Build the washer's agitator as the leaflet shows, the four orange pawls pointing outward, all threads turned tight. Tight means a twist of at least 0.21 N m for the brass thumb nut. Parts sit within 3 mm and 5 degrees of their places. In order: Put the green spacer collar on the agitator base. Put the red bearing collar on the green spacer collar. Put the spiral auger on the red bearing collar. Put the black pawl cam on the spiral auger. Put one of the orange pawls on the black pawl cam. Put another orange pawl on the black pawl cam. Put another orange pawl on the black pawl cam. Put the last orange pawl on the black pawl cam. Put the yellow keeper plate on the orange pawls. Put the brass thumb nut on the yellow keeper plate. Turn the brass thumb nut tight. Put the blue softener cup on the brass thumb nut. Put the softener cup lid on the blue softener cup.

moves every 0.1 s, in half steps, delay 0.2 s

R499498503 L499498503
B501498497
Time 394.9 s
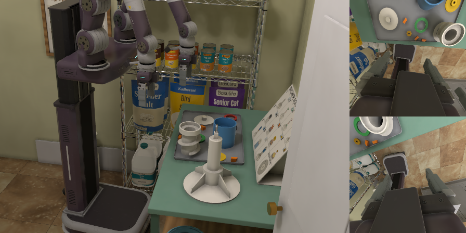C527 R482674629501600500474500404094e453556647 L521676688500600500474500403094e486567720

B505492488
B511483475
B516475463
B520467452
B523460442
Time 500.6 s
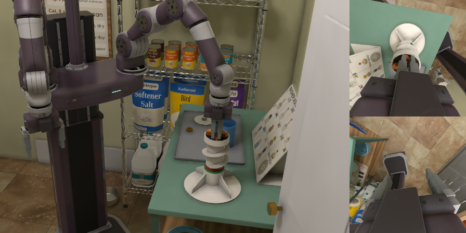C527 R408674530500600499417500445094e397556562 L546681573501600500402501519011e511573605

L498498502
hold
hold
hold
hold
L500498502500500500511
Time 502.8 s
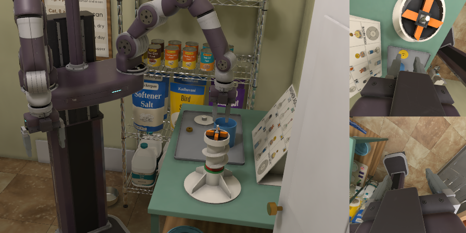C527 R408674531500600499417500445094e397556562 L553682605499600500400499508036e516567621

L508592558
L508592554
L508592552
L508592552
L506590550
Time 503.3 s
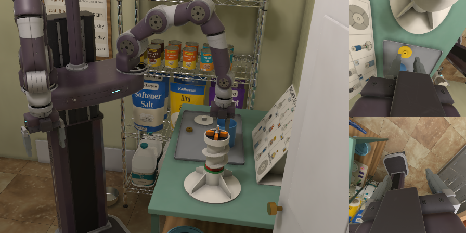C527 R408674531500600499417500445094e397556563 L556705620499600500400499508036e529582627

L504576542
L502558528
L500540516
L498526508
L498514502
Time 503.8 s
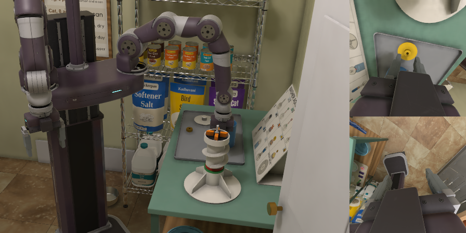C527 R408674531500600499417500445094e397556563 L557725630499600500400499508036e538600633

L498506500
L498502500
hold
hold
hold
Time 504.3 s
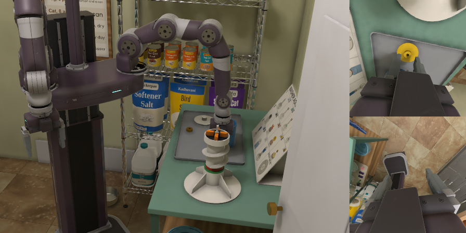C527 R408674531500600499417500445094e397556562 L557728630500600500400500508036e539604633

L498514502
L498530504
L498534504
L498526504
L498518502
L498512502
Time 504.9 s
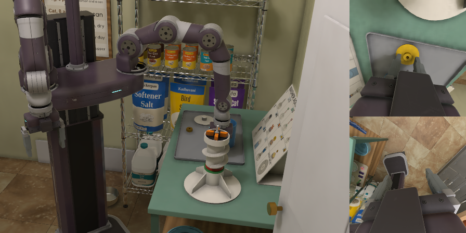C527 R408674531500600499417500445094e397556562 L557733631500600500400500508036e540609633

L498506500
hold
hold
hold
L498498502500498500464
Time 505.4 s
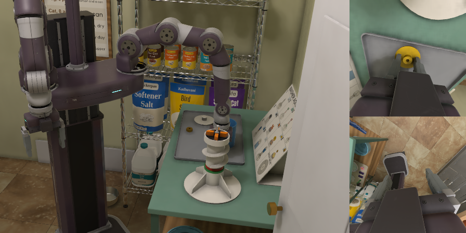C527 R408674531500600499417500445094e397556562 L558737631500600500400500508036e541612634

hold
L498498500500500500500
L498498500
L498486500
L498464500
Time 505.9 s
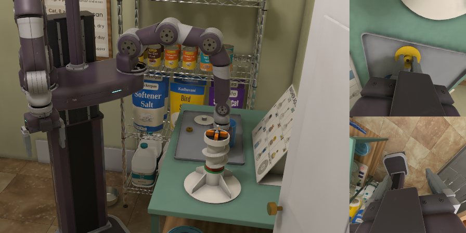C527 R408674531500600499417500445094e397556562 L558737631500600500400500508022e541612634

L496442494500496500500
L494424484500486500500
L492410472500476500500
L492402464500470502500
L490398460500468502500
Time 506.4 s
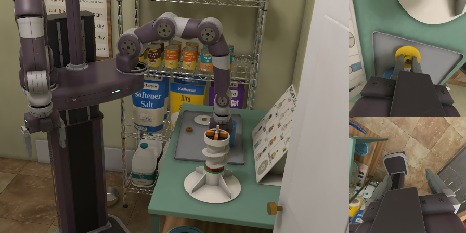C527 R408674531500600499417500445094e397556562 L557724629501600500400501501021e539602633

L490396460500468502500
L490398460500468502500
L490398460500466502500
L490400458500464502500
L490404456498464502500
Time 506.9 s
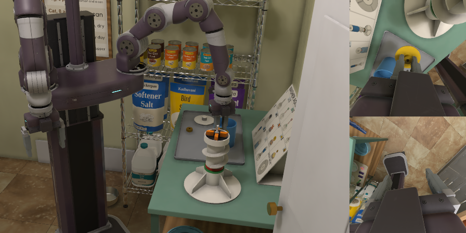C527 R408674531500600499417500445094e397556562 L555698618501600500404501473021e528580628

L490412456498464502500
L490420456500462500500
L488428448500466500500
L486430436500476502500
L484440420500482502500
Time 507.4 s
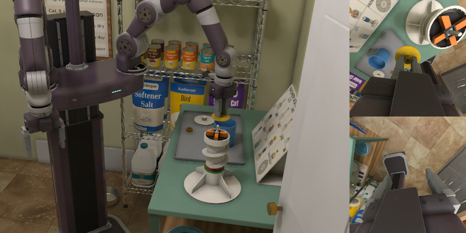C527 R408674531500600499417500445094e397556562 L553676607501600500418501443021e515565625

L480464406498482500500
L480488406498484500500
L482504418498488500500
L488512444498492500500
L494516474
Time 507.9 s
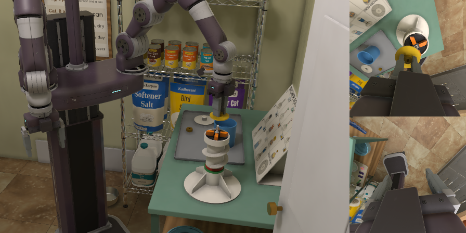C527 R408674530500600499417500445094e397556562 L548666585500600501428501430021e507562617

L498514494
hold
hold
L498498502
hold
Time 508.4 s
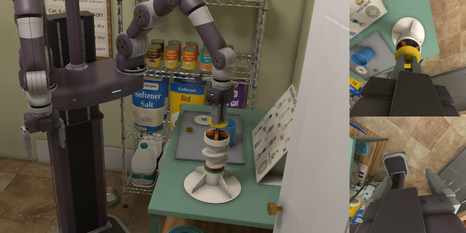C527 R408674531500600499417500445094e397556563 L548669580500600500430500429021e508565612

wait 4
L498500502
L496504502
L496508502
L498510502
L498510502
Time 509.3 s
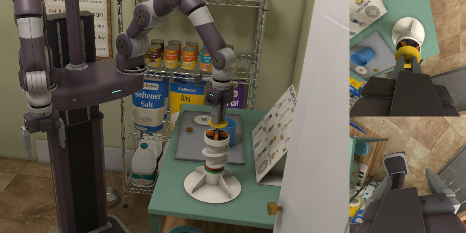C527 R408674531500600499417500445094e397556563 L547670580500600500430500429021e508565612

L498510502
L498510502
L498508502
L498508500
L498508500
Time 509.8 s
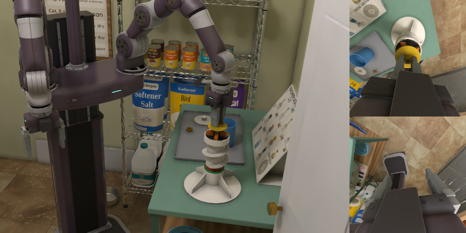C527 R408674531500600499417500445094e397556563 L547673580500600500430500429021e509567611

L500510502
L500510502
L498510502
L498508502
L498508502
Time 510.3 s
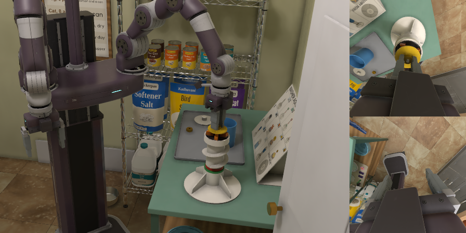C527 R408674531500600499417500445094e397556563 L547676580500600500430500429021e510568610

L498508502
L498506500
hold
hold
hold
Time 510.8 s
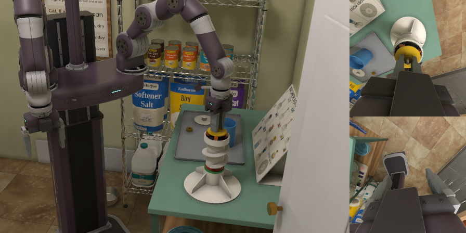C527 R408674531500600499417500445094e397556563 L547678580500600500430500429021e511569610

L500498500
hold
hold
hold
L498498502
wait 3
L498498502500500500515
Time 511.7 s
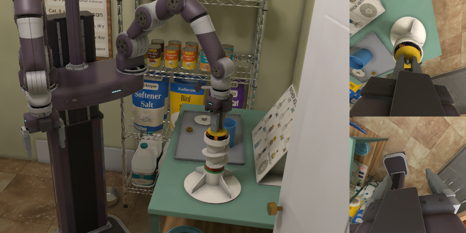C527 R408674531500600499417500445094e397556563 L547678580500600500430500429021e511569610

hold
hold
hold
L498494502
L498476504
L496462516
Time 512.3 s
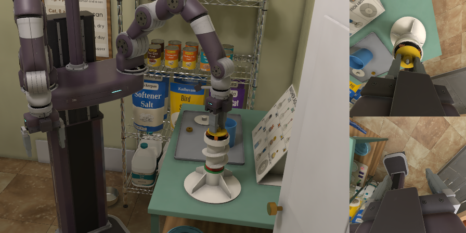C527 R408674531500600499417500445094e397556563 L547678580500600500430500429036e511569610

L490468552500506500500
L484484586500510500500
L482500606
L480514612502504502505
L480528608
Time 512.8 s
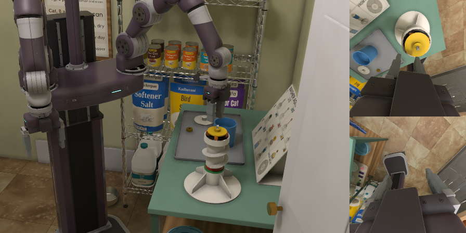C527 R408674531500600499417500445094e397556563 L545672592501600499427500432036e508563617

L480538606
L480546604500504500500
L480552602500508500500
L480556602502508498500
L480558600
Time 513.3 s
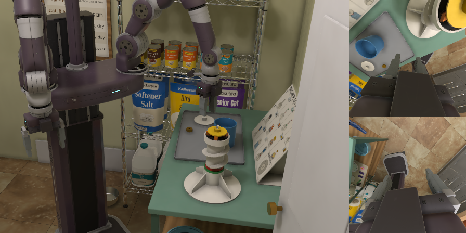C527 R408674530500600499417500445094e397556562 L540681619499600499425499434041e511561629

L480558598
L480560598502498500500
L480562596502496500500
L480562596502494500500
L480560596500494500500
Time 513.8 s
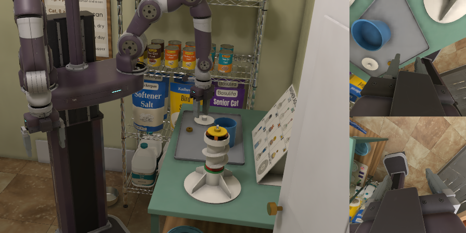C527 R408674531500600499417500445094e397556562 L536696644500600500424500435041e521570643

L480560596500494500500e522558592
L484558596500492498500e512558592
L486558596502494498500e504558592
L482560594502496498500
L482558584
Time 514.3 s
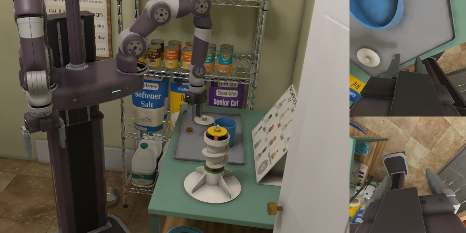C527 R408674531500600499417500445094e397556562 L531713669500600499428499431041e529584665

L486550566502496500500
L490540546502496500500
L494528524
L498520508502498498500
L500510500
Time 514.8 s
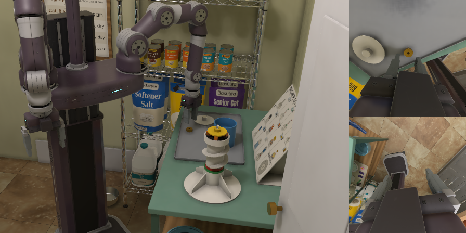C527 R408674531500600499417500445094e397556562 L528726686500600499429499429041e527598685

L498506498
hold
hold
L498500500
L496516496
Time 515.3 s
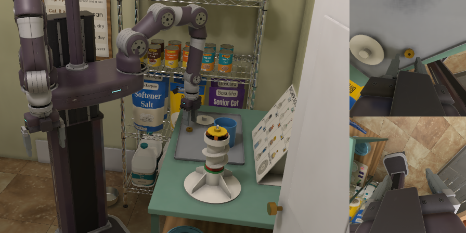C527 R408674531500600499417500445094e397556562 L528728686500600500430500429041e527602686

L494532492
L494536492
L496530496
L498522498
L498512498
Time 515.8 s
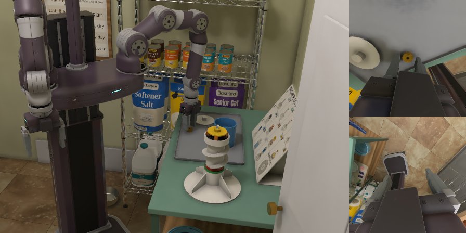C527 R408674531500600499417500445094e397556562 L527735685500600500430500429041e528607686

L498506498
hold
L498500500
L498500500500500500460
hold
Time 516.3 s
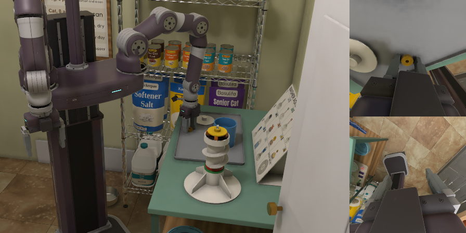C527 R408674531500600499417500445094e397556562 L527737685500600500430500429041e529611686

hold
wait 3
L498476498
L500452494500498500500
L506434472500486500500
L510430446500474500500
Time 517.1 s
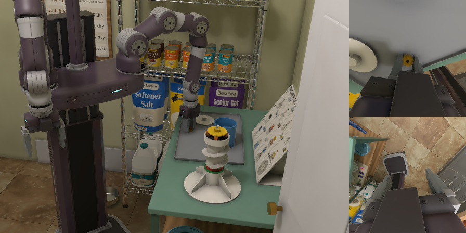C527 R408674531500600499417500445094e397556562 L527736685500600500430500429029e529609686

L512430428500464500500
L516430418500460500500
L516430414498458500500
L516428412498458500500
L516428412498458500500
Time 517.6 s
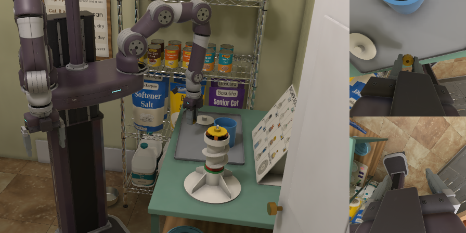C527 R408674531500600499417500445094e397556562 L530719671500600501449501414029e530592671

L516428414498458500500
L516428414498458500500e458436424
L518426412498458502500e448438430
L520426414500456502500e446444436
L516428412498454500500e450450444
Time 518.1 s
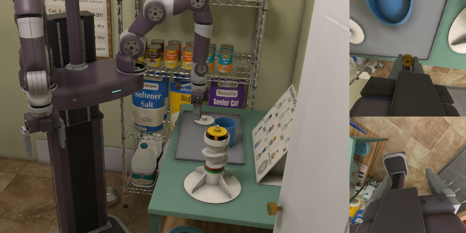C527 R408674531500600499417500445094e397556563 L533701649500600500484500401028e525575648

L516430412498450500500
L516430410498446500500
L516434412498442500500
L516438414498440500500
L514446418498442500500
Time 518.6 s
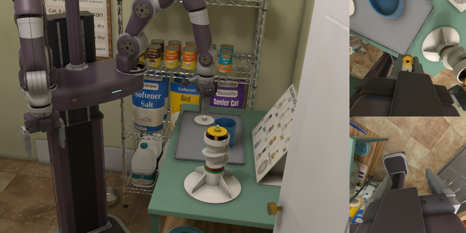C527 R408674531500600499417500445094e397556563 L538684629500600501522501402028e511562634

L514450418498446500500
L516456412498456500500
L518460402498462500500
L518474398498458500500
L518488398498450500500
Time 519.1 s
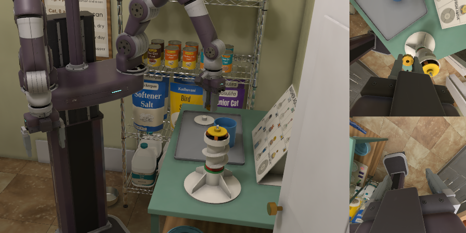C527 R408674531500600499417500445094e397556563 L542669605500600501569501427028e505558625

L516502416498458500500
L512508436498470498500
L506514464498484498500
L502516486
L498510500
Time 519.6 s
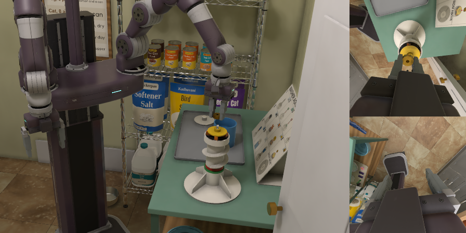C527 R408674530500600499417500445094e397556563 L547667582500600501590501456028e507564614

L498502502
hold
hold
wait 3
L500500500
L500502496
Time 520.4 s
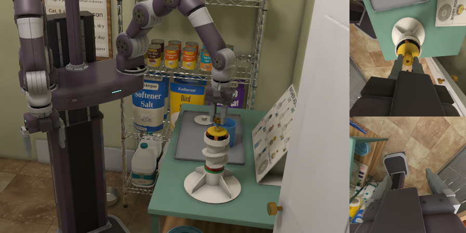C527 R408674531500600499417500445094e397556563 L547670580500600500591500458028e508566612

L500506496
L498508498
L498510500
L498510502
L500512502
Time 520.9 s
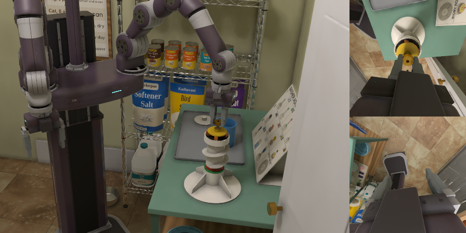C527 R408674531500600499417500445094e397556563 L548672579500600500591500458029e508567611

L500516502
L500500500500500500500
L500498502
hold
hold
